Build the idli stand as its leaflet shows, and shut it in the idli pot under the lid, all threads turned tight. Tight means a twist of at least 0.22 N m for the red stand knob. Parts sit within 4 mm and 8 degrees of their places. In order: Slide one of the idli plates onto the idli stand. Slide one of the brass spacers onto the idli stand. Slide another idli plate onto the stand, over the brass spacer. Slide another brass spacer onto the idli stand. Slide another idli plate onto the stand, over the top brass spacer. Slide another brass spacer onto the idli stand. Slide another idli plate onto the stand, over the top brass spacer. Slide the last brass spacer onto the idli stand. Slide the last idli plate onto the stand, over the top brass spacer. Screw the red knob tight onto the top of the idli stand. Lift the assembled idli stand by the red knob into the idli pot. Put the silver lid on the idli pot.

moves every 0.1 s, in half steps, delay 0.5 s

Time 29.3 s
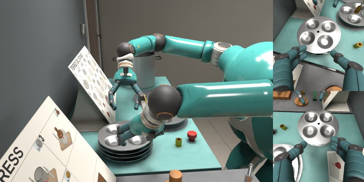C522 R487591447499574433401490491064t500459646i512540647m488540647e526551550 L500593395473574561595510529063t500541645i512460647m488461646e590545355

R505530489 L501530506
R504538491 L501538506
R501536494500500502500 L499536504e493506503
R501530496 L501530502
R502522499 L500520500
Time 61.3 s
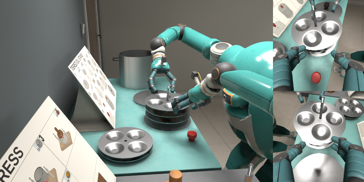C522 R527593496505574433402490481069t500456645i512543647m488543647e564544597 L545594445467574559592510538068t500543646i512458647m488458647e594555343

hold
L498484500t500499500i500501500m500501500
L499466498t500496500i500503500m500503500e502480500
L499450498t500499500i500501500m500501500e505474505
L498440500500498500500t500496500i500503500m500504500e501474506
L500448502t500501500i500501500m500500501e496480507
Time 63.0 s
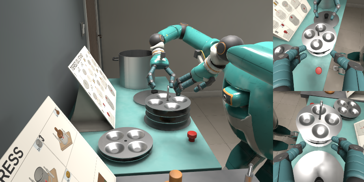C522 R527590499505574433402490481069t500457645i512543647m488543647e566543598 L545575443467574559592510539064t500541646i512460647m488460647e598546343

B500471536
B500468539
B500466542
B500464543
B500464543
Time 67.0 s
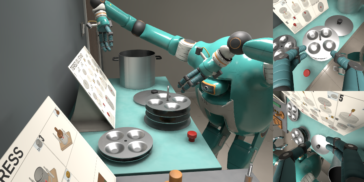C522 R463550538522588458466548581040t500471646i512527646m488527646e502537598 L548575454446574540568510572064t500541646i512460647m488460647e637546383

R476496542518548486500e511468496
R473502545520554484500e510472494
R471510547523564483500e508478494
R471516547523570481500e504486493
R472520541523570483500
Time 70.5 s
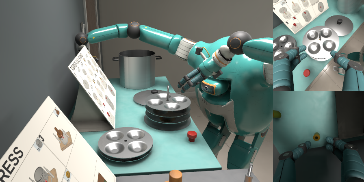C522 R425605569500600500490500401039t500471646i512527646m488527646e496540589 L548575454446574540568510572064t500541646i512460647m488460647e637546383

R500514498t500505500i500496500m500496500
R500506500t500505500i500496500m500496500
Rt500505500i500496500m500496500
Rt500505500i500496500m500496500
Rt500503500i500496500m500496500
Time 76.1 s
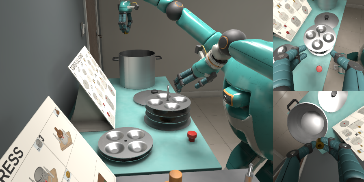C522 R486536580500600500451500413011t500487646i512514646m488516646e550514566 L545571441467574559592510539064t500541646i512460647m488460647e598544342

R503504488500490500500 L497500503
R506508473500478500500 L497500503
R508512457500462500500e519504531 L497500503498502500500
R511518443500448500500e515514534
R514520433498442500500 L500500500500500500500
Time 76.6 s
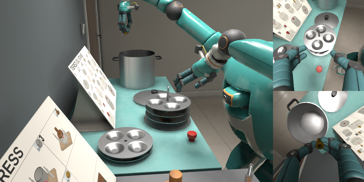C522 R486536580500600500451500413011t500487646i512514646m488516646e550514565 L546571441467574559592510539064t500541646i512460647m488460647e598544342

R515522426498438500500
R516520422498436500500
R518520422498436500500
R518520422499436498500
R521520421499436498500
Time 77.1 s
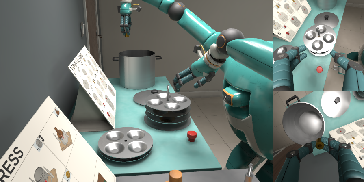C522 R488540571500600501476501403011t500487646i512514646m488516646e554515572 L545571442468575558592510538064t500541646i512460647m488460647e597544343

R522518417498436500500
R524518415498436500500
R526516414499436498500e492490482
R529514410499436498500e491486475
R532512407498436500500i500493497e488488473
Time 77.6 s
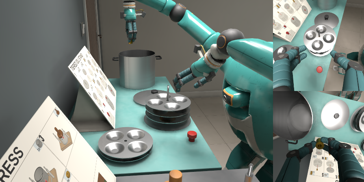C522 R493546547500600501542501409011t500487646i512513646m488516646e554517574 L545571442467574558592510538064t500541646i512460647m488460647e597545343

R536512408498436500500e485492470
R538508408499436498500e483490465
R542508407499436498500e483488459
R547506406498436500500e483488457
R551506407498436500500e484488453
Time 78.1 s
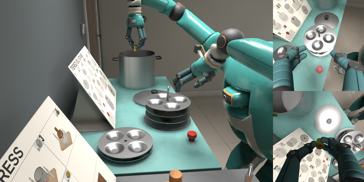C522 R499550525500600501584500446011t500487646i512513646m488516646e552515570 L545571442467574558592510538064t500541646i512460647m488460647e597544343

R552506411499436498500e485488451
R552510418499436498500e485492451
R547514429499436498500e485498459
R543518440498436500500e485502466
R536524453498436500500e486506472
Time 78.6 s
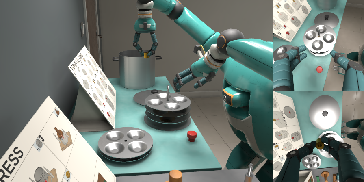C522 R510552499500600501600500505011t500487646i512514646m488516646e548512560 L545571442467574558592510538064t500541646i512460647m488460647e597545343

R529530464499438498500
R523532471499440498500
R516534477498444500500
R509538486498462500500
R505540495498480500500
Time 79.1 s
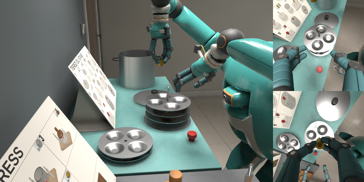C522 R524556477500600501578500563011t500487646i512514646m488516646e544510547 L545571442467574558592510538064t500541646i512460647m488460647e597544343

R502538499
R500532500
R500518500e500500500
R500506502500500500500
hold
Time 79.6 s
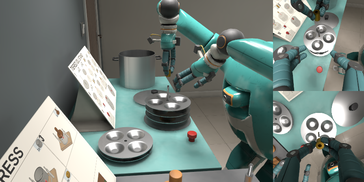C522 R529565470500600500537500593011t500487646i512514646m488516646e539515543 L545571442467574558592510538064t500541646i512460647m488460647e597544343

hold
R500498498
R501500496
R501504494
R501508496
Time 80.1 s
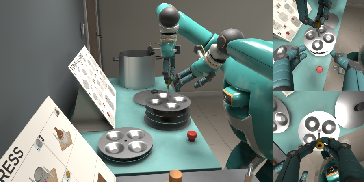C522 R530572470500600500533500594011t500487646i512514646m488516646e538517543 L545571442467574558592510538064t500541646i512460647m488460647e597544343

R500510500
R500510502
R500510500
R500510500
R500512500
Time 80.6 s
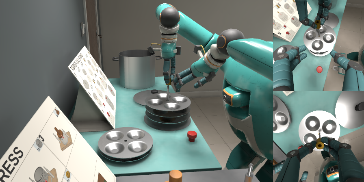C522 R530573469500600500533500594011t500487646i512514646m488516646e538517543 L545571442467574558592510538064t500541646i512460647m488460647e597544343

R500512500
R500510500
R500510500
R500508500
hold
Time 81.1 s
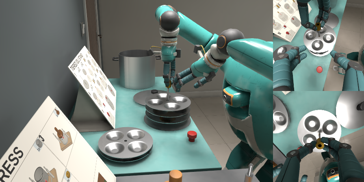C522 R530576469500600500533500594011t500487645i512514646m488516646e537518543 L545571442467574558592510538064t500541646i512460647m488460647e597544343

hold
R500516498
R500532498
R502546499 L500500500
R502550499
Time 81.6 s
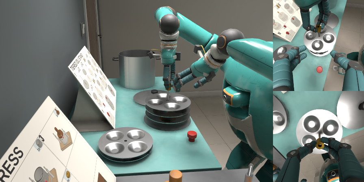C522 R530578469500600500533500594011t500487645i512514646m488516646e536519543 L545571442467574558592510538064t500541646i512460647m488460647e597544343

R500538498m500488495
R500522498
R502510499
R502504499
hold
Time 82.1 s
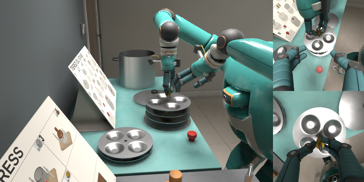C522 R530587469500600500533500594011t500488645i512514646m488516646e534523543 L545571442467574558592510538064t500541646i512460647m488460647e597544343

hold
Rt500508497i500494498m500491497 L489504487
R500498498t500503499i500498499m500497499 L473508473
Rt500499500i500501500m500501500 L455514455500502500500
Rt500498500i500502500m500502500 L438520438500504500500
Rt500497500i500503500m500502500 L429524428500504500500
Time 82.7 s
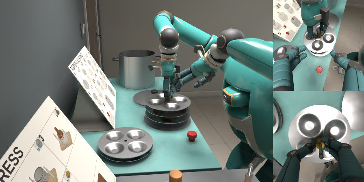C522 R530591469500600500533500594011t500488645i512514646m488516646e533524542 L545571442467574558592510538064t500541646i512460647m488460647e597544343

R500496500t500496500i500504500m500503500 L424528423498504500500
R500480500t500486500i500513500m500513500e508486500 L420530422498504501500
R500462502t500479500i500521500m500520500 L420532422498506501500e483522504
R498438501t500478500i500519500m500519500 L424534423498506500500
R494424499498496500500i500511500m500510500 L424536423498506500500
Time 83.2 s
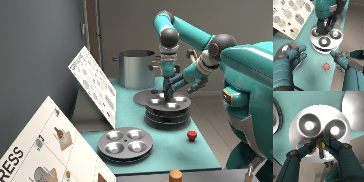C522 R530590469500600500533500594014t500486646i512517646m488518646e533524542 L536574433469574559593510537064t500541646i512460647m488460647e599548341

R489436495491476502500 L427546425498508501500
R481458493483452504500 L434552431498508501500
R471474491478438507500 L452554450498508500500
R464484487475434509500e494524527 L470554468500506500500
R457492482474432512500e492528525 L485544484
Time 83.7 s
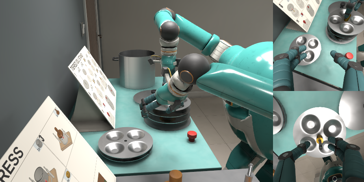C522 R530580469500600499533501594058t500463646i512538646m488538647e536519543 L513583409473574561595510531064t500541646i512460647m488460647e593557342

R452498478474432516500e487536520 L495532495
R448508476475432521500e484540515 L500518500498500501500
R443518472474432525500e484540508
R437528469475434529500
R436538468476436531500
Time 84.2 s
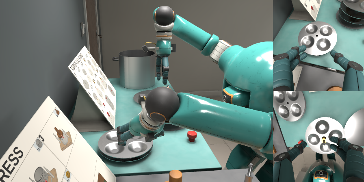C522 R523570466498599484489516598064t500459646i512540646m488539647e536522549 L500596396477574563597510524064t500541646i512460647m488460647e586565346

R436546466476438533500
R436556465475438537500
R442564468474442541500
R451568472476446542500
R468564478482456535500
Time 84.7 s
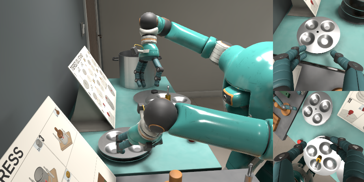C522 R506574458496590458424525560064t500459646i512540646m488539647e530537552 L499600395477574563597511523064t500541646i512460647m488460647e586567346

R480556487488470526500
R491544494492484515500
R499534498e501514504
R502518500
hold
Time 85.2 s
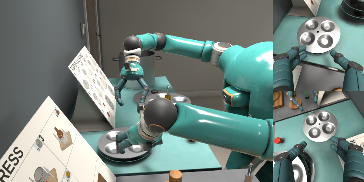C522 R491589449495579439401502511064t500459646i512540646m488539647e526553552 L499600395477574563597511523064t500541646i512460647m488460647e586566346

hold
R500500500
R500502498 L500502502
R499516494 L499516504
R500530490500500502500 L498530508
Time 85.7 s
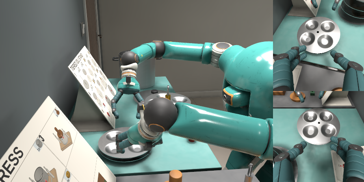C522 R489600447495574433401490497064t500459646i512540646m488539647e526560552 L499600395477574563597511523064t500541646i512460647m488460647e586566346

R500538490 L498538508
R502538492 L499538504
R502532499 L501532502
R500522498 L501522502
R501510494 L498510508
R501504488 L499504512
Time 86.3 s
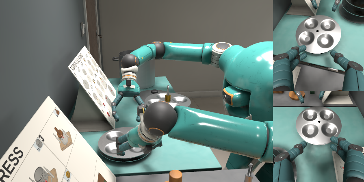C522 R489605446494574433401489497064t500459646i512540646m488539647e525563551 L499605396477574563597510523064t500541646i512460647m488460647e586569346

R502502484 L498500516
R502500484 L499498514
R500488490 L498488510
R503474495 L499474506e498482500
R506458499t500501500 L502460509
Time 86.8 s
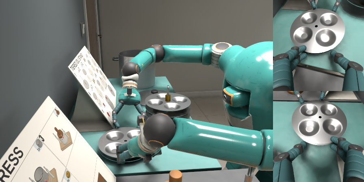C522 R489611445494574433401489497064t500459646i512540646m488539647e525566551 L499611397477574563597511524064t500541646i512460647m488460647e586571346

R507446504 L507448514
R509426506e503458505 L508428516502502500500i500501500
R514412509 L512412519
R517404514 L515404522
R520406519 L520406529
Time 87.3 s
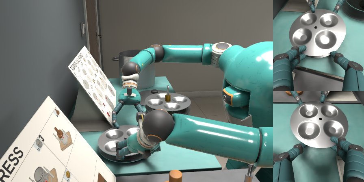C522 R489608442494575434401490497065t500458646i512540646m488540647e525564549 L498608399476575562596510524065t500541646i512460647m488459647e585569347

R530414532500496500500 L530416540500500500500m500502500
R539428544500494500500t500501499 L541430553502498500500
R547448554500492500500 L551450563502496500500
R549468561500490500500i500499501e531482561 L560468569502494500500e525472489
R552484566500490500500e536488566 L563484574502494500500
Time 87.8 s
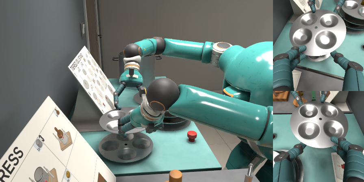C522 R492589446494574433401489498065t500459646i512540646m488540647e526555552 L501589403476574562596510524065t500541646i512460647m488459647e585561346

R554492568500490500500e542496567 L564494577502494500500
R554498568500490498500e546496566 L564498577502494500500
R554496566500488500500 L565496575502496500500
R556496567500488500500t500500501 L567498575502496500500
R556500567500490498500i500499500 L565500575502494500500i500499500
